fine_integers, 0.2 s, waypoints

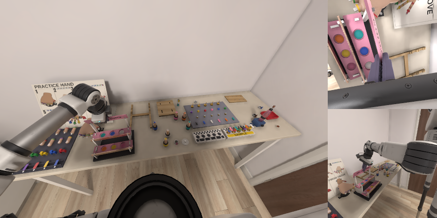R 670 220 184, 34 11 -94, 94 3 34, 3. Base. Head -10 45. Camera 250 -14 627, 70 -12 -71, -17 -98 0
66985,21967,18380,20222,21230,4661,319,0,0,0,-1749,7839

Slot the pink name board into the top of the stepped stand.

66867,21891,17879,20197,21203,4632,22,9,-22,1,-1752,7839
